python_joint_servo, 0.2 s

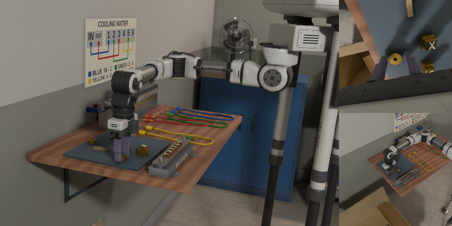R joints 34 90 -92 95 -90 88 -88, 765 127 27, 0 0 -100, -51 -86 -1, 42. Torso joints 661. Base. Camera 847 1292 470, -18 -95 -25, -98 17 6
arm.servo_j([0.592, 1.569, -1.598, 1.657, -1.578, 1.538, -1.544])
arm.gripper.move(0.042)
torso.move(0.661)
base.move(0.000, 0.000, 0.000)

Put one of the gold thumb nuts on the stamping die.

arm.gripper.move(0.024)
